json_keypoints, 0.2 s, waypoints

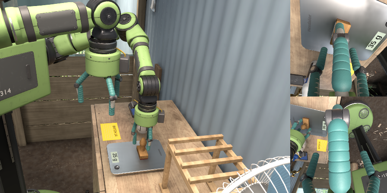R 485 10 323, 0 0 -100, 0 -100 0, 102. L 503 219 77, 0 0 -100, 0 -100 0, 54. Camera 851 -430 643, -43 78 -46, 85 52 7
{"right": {"points": [485.1, 9.8, 442.8, 485.0, 70.8, 322.9, 485.0, -51.1, 322.8]}, "left": {"points": [503.1, 218.9, 197.3, 503.0, 181.5, 77.4, 502.9, 255.9, 77.3]}}

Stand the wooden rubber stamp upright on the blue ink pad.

{"right": {"points": [484.6, 9.6, 443.1, 484.5, 70.6, 323.1, 484.5, -51.4, 323.0]}, "left": {"points": [502.6, 218.6, 188.3, 502.9, 181.3, 68.3, 502.7, 255.6, 68.2]}}
